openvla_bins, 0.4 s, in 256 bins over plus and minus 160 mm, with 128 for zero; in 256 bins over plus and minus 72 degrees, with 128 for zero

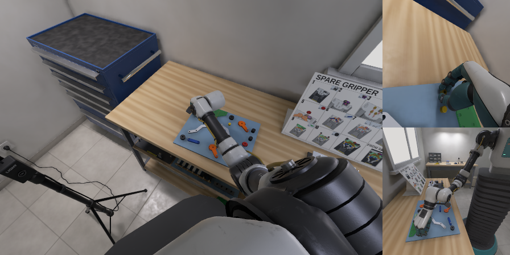R 23 -74 884, -4 54 84, -46 -76 47, 6, tips 16 33 124, 23 52 125, 6 56 125, -10 40 66, -21 39 60. Base. Head -31 53. Camera 1493, 0 -59 -80

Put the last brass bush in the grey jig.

130 124 104 128 128 128 0 128 128 128 128 127 127 128 128 128 128 128 125 128 128 126 128 128 128 128 128
